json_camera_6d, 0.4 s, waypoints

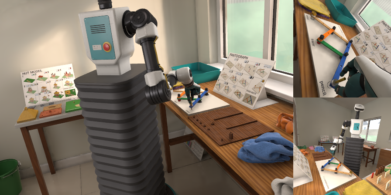R 268 14 1494, 13 92 37, 50 -38 78, 15, tips 15 26 125, 15 66 125, 6 44 67, -10 41 60, -22 41 54. Base. Camera 634, -12 -93 -34
{"arm": {"position": [0.268, 0.014, 1.494], "rotation": [-0.858, -0.079, 0.508, 0.497, -0.382, 0.779], "gripper": 0.015, "thumb": [0.015, 0.026, 0.125], "index": [0.015, 0.066, 0.125], "middle": [0.006, 0.044, 0.067], "ring": [-0.010, 0.041, 0.060], "little": [-0.022, 0.041, 0.054]}, "base": [0.000, 0.000, 0.000]}

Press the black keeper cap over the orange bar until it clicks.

{"arm": {"position": [0.267, 0.008, 1.491], "rotation": [-0.858, -0.079, 0.508, 0.497, -0.382, 0.779], "gripper": 0.015, "thumb": [0.015, 0.025, 0.124], "index": [0.015, 0.068, 0.126], "middle": [0.006, 0.044, 0.074], "ring": [-0.010, 0.041, 0.065], "little": [-0.021, 0.039, 0.059]}, "base": [0.000, 0.000, 0.000]}
